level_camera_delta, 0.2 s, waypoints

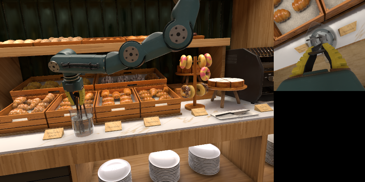R -308 186 735, -6 94 35, 100 6 1, 17. Base. Camera 361, -1 19 98, 100 6 0

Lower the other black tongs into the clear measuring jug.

R500508500500500500489 B500500500
